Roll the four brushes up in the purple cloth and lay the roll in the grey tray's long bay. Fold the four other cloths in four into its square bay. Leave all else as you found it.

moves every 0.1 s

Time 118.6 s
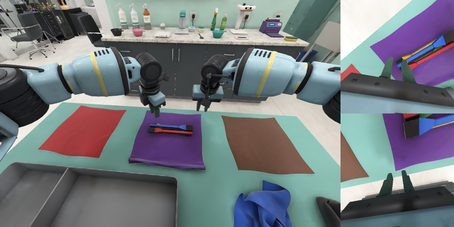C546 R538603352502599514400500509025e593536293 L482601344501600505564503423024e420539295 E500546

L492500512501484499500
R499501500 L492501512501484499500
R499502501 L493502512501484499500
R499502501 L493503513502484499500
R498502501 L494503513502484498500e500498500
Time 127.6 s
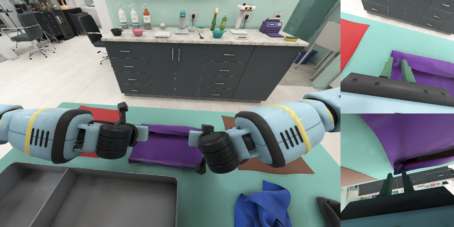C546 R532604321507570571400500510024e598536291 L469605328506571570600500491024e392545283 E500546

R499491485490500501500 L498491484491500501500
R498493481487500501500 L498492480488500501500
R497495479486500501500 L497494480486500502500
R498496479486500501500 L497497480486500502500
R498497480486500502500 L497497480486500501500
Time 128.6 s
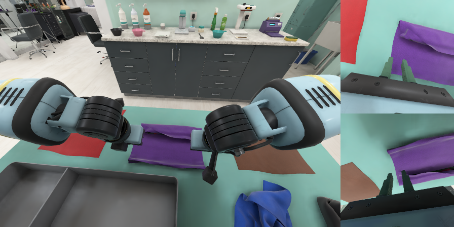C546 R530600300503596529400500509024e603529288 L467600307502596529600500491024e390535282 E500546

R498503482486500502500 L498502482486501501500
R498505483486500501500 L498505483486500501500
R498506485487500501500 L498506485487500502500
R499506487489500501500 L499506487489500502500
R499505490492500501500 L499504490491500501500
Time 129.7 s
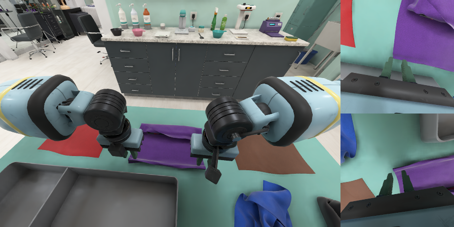C546 R529603289500600500400500509024e604534288 L466603296500600500600500490024e391537282 E500546

R499505496500500499500 L500505496
R498508494 L500508494
R498510494 L500509493
R499512495 L500511494
R499512497e496503502 L501512496
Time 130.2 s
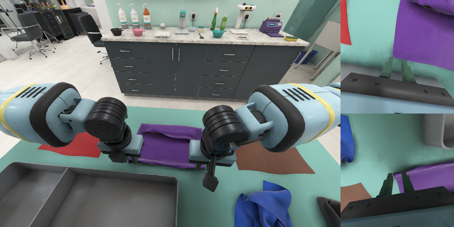C546 R528607287501600500400501509024e603536289 L466608294500600500600500490024e391540283 E500546

R499511498 L501511498
R500510499 L500510500
R500508500 L499508500500499500500
R500505500 L500505500
L500503500
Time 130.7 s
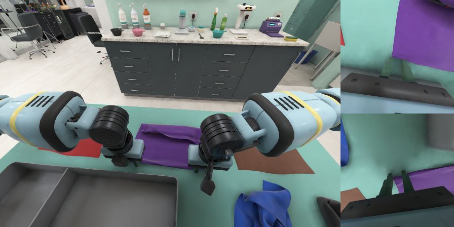C546 R528612286501600500400501509024e602538290 L466613293500600500600500491024e391543283 E500546

R500501500
L500500500
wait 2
R500501500 L500501500
R500502500 L500502500
R500503500 L500503500
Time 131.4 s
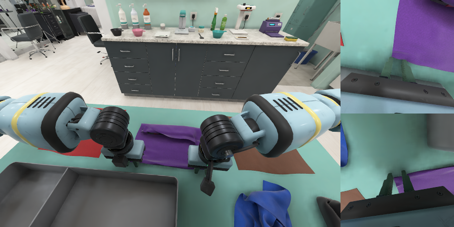C546 R528613286500600500400500509024e602539290 L466613293500600500600500491024e391543283 E500546

R500503500 L500503500
R500503500 L501503500
R499503500500500500495 L501503500500500500495
R498503500 L502503500
R497503500500500500494 L502503499499500500496
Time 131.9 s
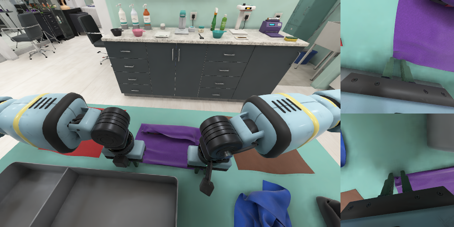C546 R527613287500600501400500509019e601539290 L466614293500600501600500491019e391543284 E500546

R498503500500500500496 L502503499
R498503500499500499494 L502503499500500500495
R498502500 L503503499
R497503500499500500497 L503503499499500500497
R497503500 L503503500
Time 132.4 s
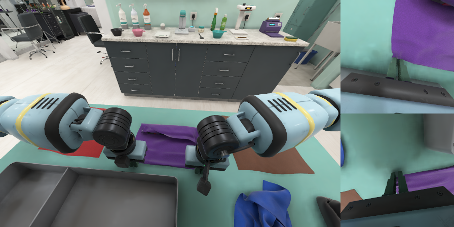C546 R526613287500600500400500509008e600539291 L468614293500600501600500491007e393544284 E500546

R498503500500500500497 L503503500499500500497
hold
R500502500499500500497
hold
R500503500 L500503499500500500497
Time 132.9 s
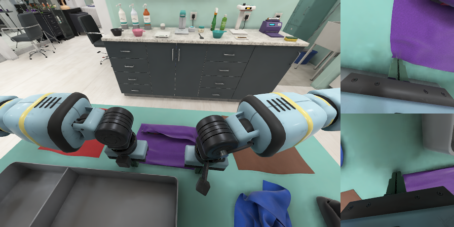C546 R526613287500600500400500509001e600539291 L469614293500600500600500491002e393544285 E500546

R500503500500500500504
hold
hold
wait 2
R500499501 L500499502499501500500
R500495504499501500500 L500496504
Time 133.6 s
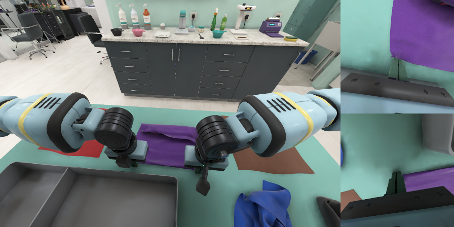C546 R526613287500600500400500509002e600539291 L469613293500600500600500491001e393543285 E500546

R501491507 L501491507
R501487510 L501488509
R501487512 L501488512
R501489513 L501489513
R502492513 L502492513
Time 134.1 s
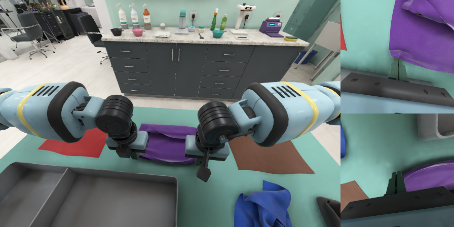C546 R526607292500600500400500510002e601536290 L469608299500600500600500490001e394541285 E500546

R502494512 L502494512
R501496509 L501496509
R500498506 L501497506
R500499504 L500499504
hold
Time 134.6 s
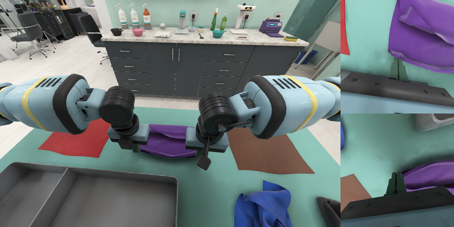C546 R526605297500600500400500510002e601536290 L470606303500600500600500490001e395540285 E500546

hold
hold
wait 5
R501497504 L501497504
R502493509 L501493509
R502489515 L501489515
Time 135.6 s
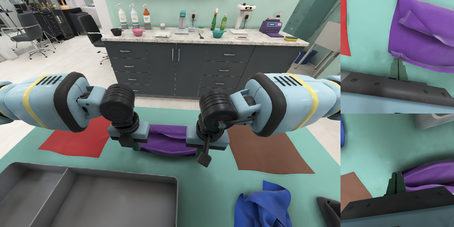C546 R527604298500600500400500510002e601535290 L470604305500600500600500491001e395539286 E500546

R502488520 L502488520
R503490523e499493499 L502489522e509492504
R503493523 L502492523499500500500
R503494523499500500500 L503495524498500500500
R502495524497500500500 L503496524497500500500
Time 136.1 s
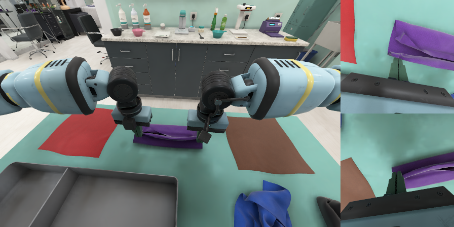C546 R528599310500600499400500510002e601533290 L470599317500600498600500491001e400537288 E500546

R502498524496500500500 L503497524496500501500
R502499523496500501500 L503499524496500501500
R503501523496500501500 L503501523496500500500
R503502524496500500500 L503502523497500500500
R502504524497500500500 L503504524497500500500
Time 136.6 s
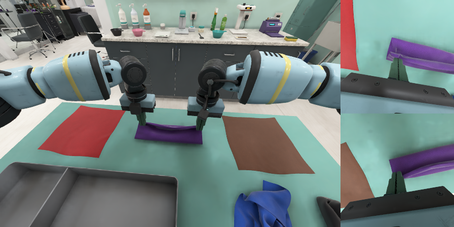C546 R530599323499600490400500510002e597535292 L472599329499600490600500491001e408539292 E500546

R502506523497500500500 L503506523497500501500e519502506
R502508522497500500500 L502508523497500501500e520503506
R502508522497500500500 L503508523497501500500e523505507
R502509520497500500500 L502509520497500500500
R502508517498500501500 L502507517498500500500
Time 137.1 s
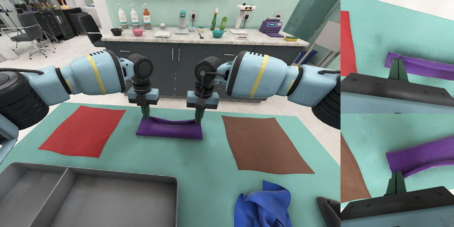C546 R530603335499599484400501509002e589539295 L473603341499599484600500490001e419542295 E500546

R502506512 L501506512
R501504508500500500500 L501504508
R500502505 L500502505
R500501502
hold
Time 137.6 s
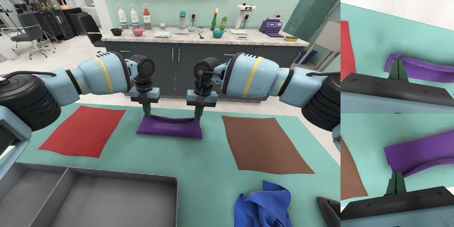C546 R531605339499599483400500509002e587541296 L473605345499599483600500490001e424543296 E500546

hold
R500502501498500500500 L501502501498500501500
R500504502496500500500 L501505502496500501500
R500507502494500501500 L501508503495500501500
R500509501494500501500 L500508502494499501500
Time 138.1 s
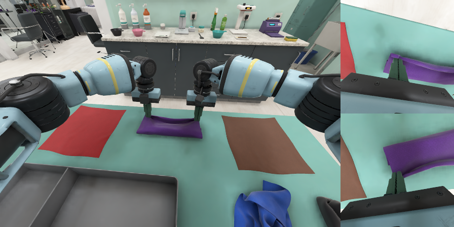C546 R531607339498597477400500510002e584543296 L473608346497597477600500490001e428545297 E500546

R500509499494500501500 L501508500494500501500
R500507499495500500500 L501507498494500501500
R500505499496500500500 L500505498496500500500
R500504498497500500500 L499504499497500500500
hold
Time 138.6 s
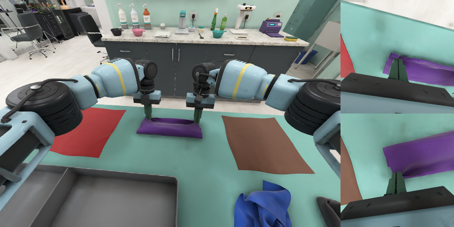C546 R531610339497595469400500509002e581546297 L473611345497595469600500491001e434548297 E500546

hold
hold
hold
R502500500500500500510 L497500501500500500511
R504500500499500500522 L495500501500500500523
R505500500 L494500501
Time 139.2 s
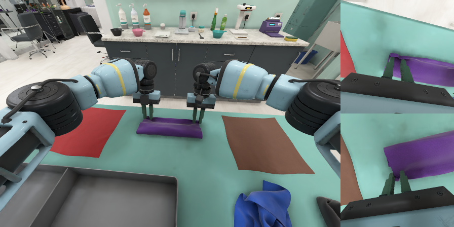C546 R532610339497595469400500509023e581546297 L472610345497595469600500491024e434549297 E500546

R504500500500500501500 L495500500501500500500
R503500500 L497500500
hold
hold
R501500506504500499500 L500499506503501499500
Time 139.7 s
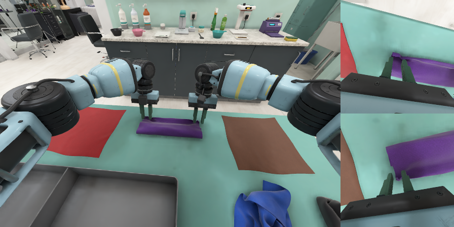C546 R533610339497595469400499509024e583546297 L471611346497595470600500491023e432548297 E500546

R502498512508501499503 L501497512507501499503
R501494514512502498500 L502494513511502498500
R500490511513504497505e508484498 L504491510513504497507
R497487504511509497500 L505487503511509497500e480486497
R494486499508514497506 L506485497508513497506
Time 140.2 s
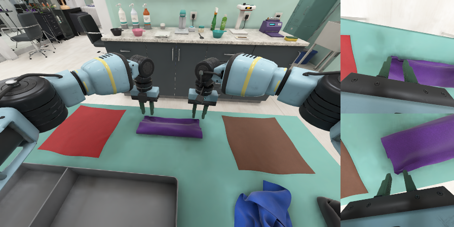C546 R533606344499599488401501517032e586540296 L472606350499599487599499483031e426544297 E500546

R493487496506516498500 L506487494506516498500
R493489494504516499505 L505490493504517498505
R494492494502516499500 L505493493502517498500
R494496494501517499505 L505496493501516499505
R494498493501517499500 L505498492501517499500
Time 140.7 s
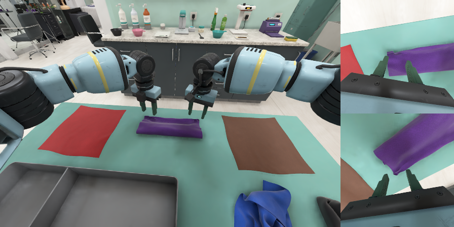C546 R530601341500600495411503546048e588536295 L475602347500600495589498454047e421541296 E500546

R494499493501517500504 L505498492501517499505
R494499493500517500500 L504499492500517499500e497497499
R495499494500517499505 L504500492500517499504e497497499
R495499494500517499500 L504499493501517499500e498498500
R494499494501517499504 L504499492501517499504e498499500
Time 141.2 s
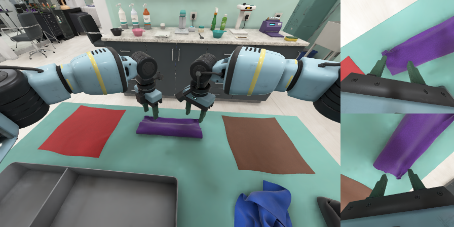C546 R527600337500600496430503572057e587534295 L478601343500600496569497428056e419540295 E500546

R494499493501517500500 L504499492501517499500
R495499493501517500504 L504499493501516499504
R496500493500517500500 L504500493500517500500
R495500494500517500503 L503500493500517500503
R495500494500517500500 L503500492501517499500
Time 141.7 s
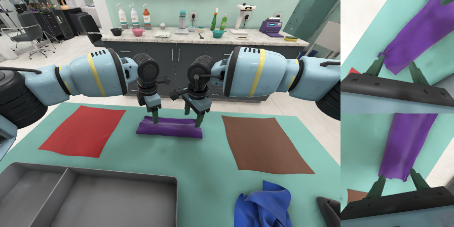C546 R524600334500600497457502590068e587533295 L480601339500600497543497410067e418540295 E500546

R496499493501517499503 L502499492501517499503
R496499493501517499500e499494500 L502499492501517500500
R496500494501516500503e500495499 L502500493501517500503
R496500494500516500500e500495499 L502500494501517500500e497498499
R496500493500517500500 L502500494501516500500e498495499
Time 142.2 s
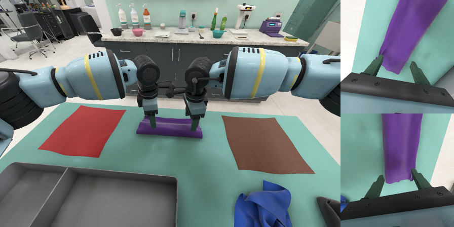C546 R522600330501600499487501599074e587531295 L481600335500600499512499401073e416540294 E500546

R496500494501515500500 L502499494501515500500e498496499
R498500495501513501500 L501500494500513500500
R499500496500510501500 L500501495500510500500
R499500498500507500503 L500500497500507500503
R499500499
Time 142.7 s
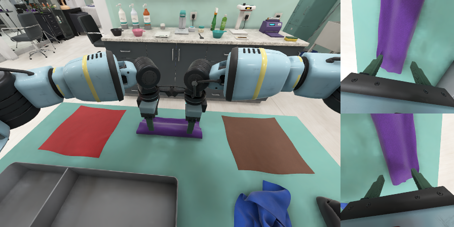C546 R520600328500600500509500600077e587530294 L482600332500600500490500400076e415540294 E500546

R500500499500501500500 L500500500
R500500500
hold
hold
hold
R500503499500500500497 L500504499500500500497
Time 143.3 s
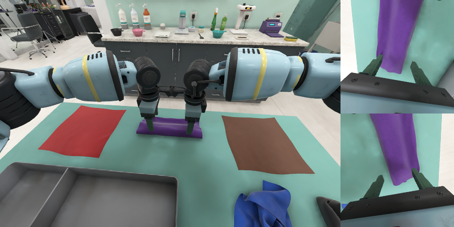C546 R520600328500600500510500599077e587530294 L482600332500600500490500400076e415540294 E500546

R500507498500500500494 L500508498500500500494
R500512498500499500500 L500512497
R500515499 L500515497
R500516499 L500517498
R500515499 L500516499
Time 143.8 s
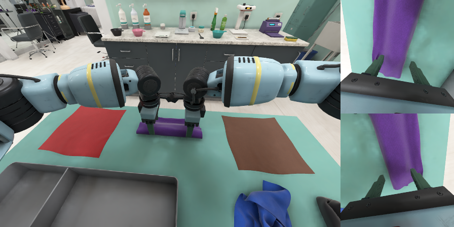C546 R520607327500600500509500600071e587533295 L482607331500600500490500400070e415544294 E500546

R500514499 L500514500
R500513499 L500513500
R500510500 L501510500
R500507500 L501506500
L500503500
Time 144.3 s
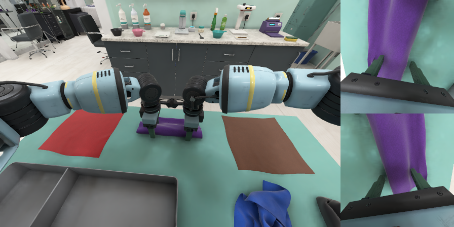C546 R520613327500600500509500600071e587536295 L482613331500600500490500400070e415547294 E500546

hold
hold
R500500500500500500497 L500500500500500500497
hold
L500500500500500500497
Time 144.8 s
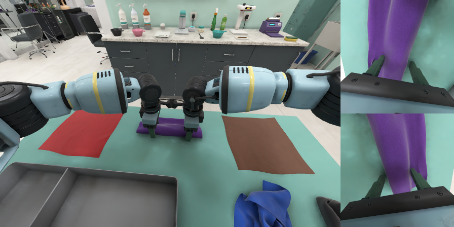C546 R520613327500600500509500600071e587536295 L482613331500600500490500400065e415547294 E500546

hold
hold
R500500500500500500497
L500500500500500500497
R500500500500500500497
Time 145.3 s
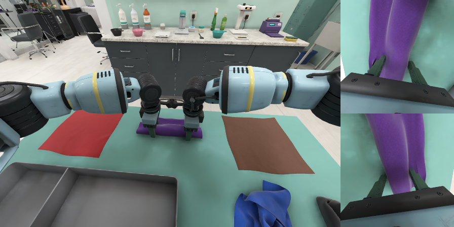C546 R520613327500600500509500600062e587536295 L482613331500600500490500400062e415547294 E500546

L500500500500500500497
R500500500500500500497
L500500500500500500497
hold
R500500500500500500497 L500500500500500500497
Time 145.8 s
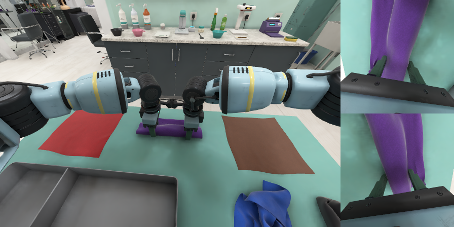C546 R520613327500600500509500600056e587536295 L482613331500600500490500400053e415547294 E500546

hold
R500500500500500500497 L500500500500500500497
hold
R500500500500500500497
hold
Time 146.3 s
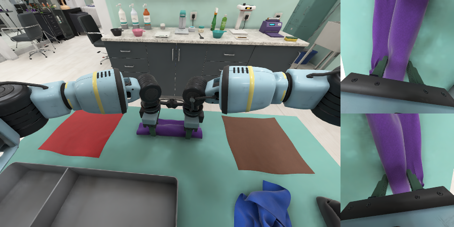C546 R520613327500600500509500600050e587536295 L482613331500600500490500400050e415547294 E500546

R500500500500500500497 L500500500500500500497
hold
R500500500500500500497 L500500500500500500497
hold
R500501500500500500497 L500500500500500500497
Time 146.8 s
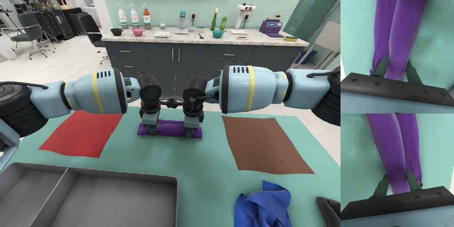C546 R520613327500600500509500600044e587536295 L482613331500600500490500400044e415547294 E500546

R500501500
R500501500500500500497
hold
hold
hold
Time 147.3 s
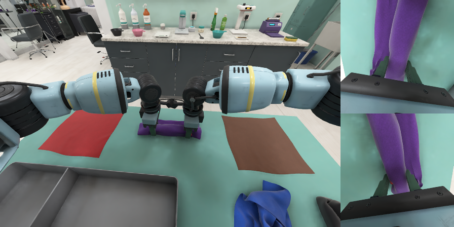C546 R520613327500600500510500600043e587536295 L482613331500600500490500400044e415547294 E500546

hold
L500500500500500500500
hold
hold
R500495500 L500495500
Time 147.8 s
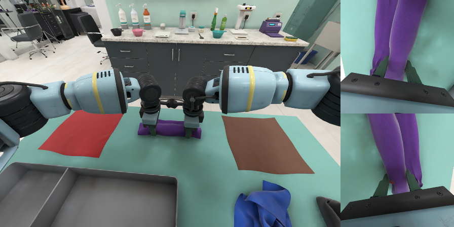C546 R520612327500600500510500600043e587536295 L482613331500600500491500400044e415547294 E500546

R500488500 L500488500
R500481500 L500480500e499487500
R500477500 L500476499e500483500
R500474500 L500474499e498486499
R500474500 L499474500e499487499
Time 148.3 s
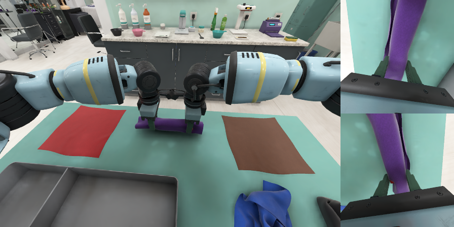C546 R520601327500600500510500600043e588531294 L482601331500600500491500400044e414540294 E500546

R500474499 L499475499
R500474498 L500474498
R500476495 L500476495
R500476494 L499475493
R499476491e501483495 L498476491
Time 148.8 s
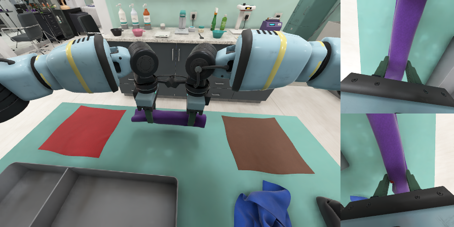C546 R520588325500600500510500600043e589525293 L482588329500600500491500400044e413535293 E500546

R499477490e501484495 L499477490
R499479490 L499480490
R499483491 L499483490
R499487492 L499488492
R499491495 L499491495
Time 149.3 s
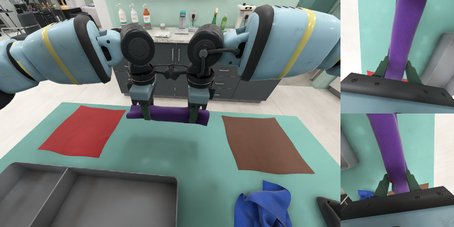C546 R519578320500600500510500600043e590518290 L481579324500600500491500400044e411530292 E500546

R500496497
L500499499
hold
L500500500
hold
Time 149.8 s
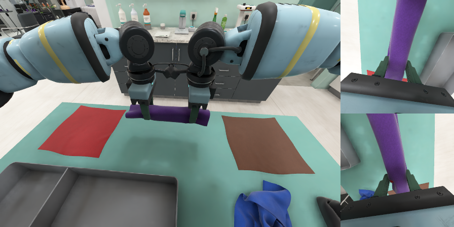C546 R520578319500600500510500600043e590518290 L481578324500600500491500400044e411529292 E500546

hold
hold
hold
hold
hold
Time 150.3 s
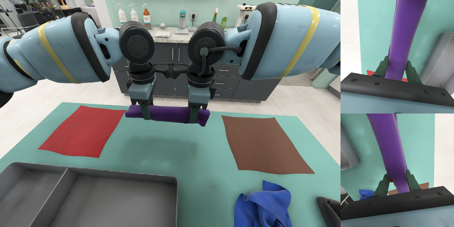C546 R520578319500600500510500600043e590518290 L481578324500600500491500400044e411529292 E500546

hold
hold
hold
hold
hold
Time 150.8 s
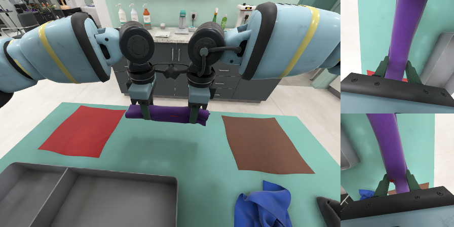C546 R520578319500600500510500600043e590518290 L481578324500600500491500400044e411529292 E500546

hold
hold
hold
hold
hold
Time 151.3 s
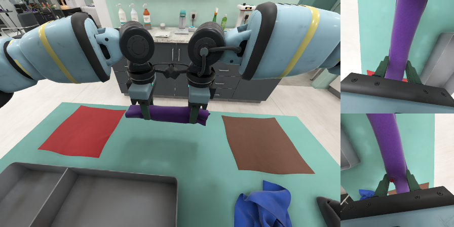C546 R520578319500600500510500600043e590518290 L481578324500600500491500400044e411529292 E500546

hold
hold
hold
hold
hold
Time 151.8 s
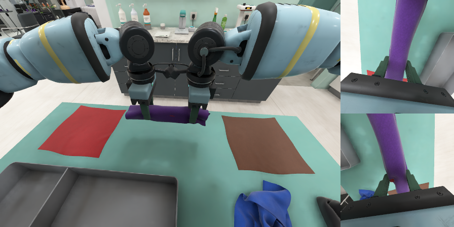C546 R520578319500600500510500600043e590518290 L481578324500600500491500400044e411529292 E500546

hold
hold
hold
hold
hold
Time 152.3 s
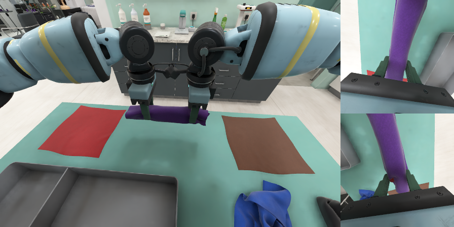C546 R520578319500600500510500600043e590518290 L481578324500600500491500400044e411529292 E500546

hold
R500499500500499499500
hold
R500500500
hold
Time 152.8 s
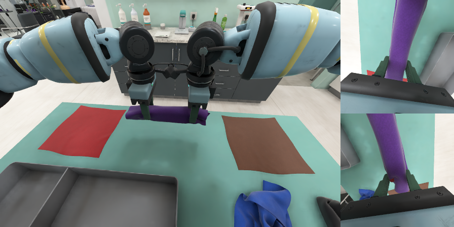C546 R520578319500600500509500600043e590518290 L481578324500600500491500400044e411529292 E500546

hold
hold
hold
hold
hold
hold
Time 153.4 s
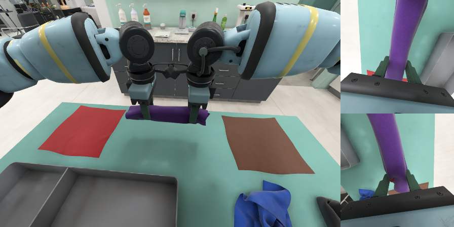C546 R520578319500600500509500600043e590518290 L481578324500600500491500400044e411529292 E500546

B499501500
B498503500
B497504500
B497505500
B496506500
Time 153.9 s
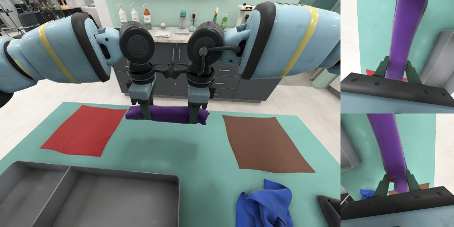C546 R520578319500600500509500600043e590518290 L481578324500600500491500400044e411529292 E500546

B496507500
B495508500
B495509500
B494509500
B494509500
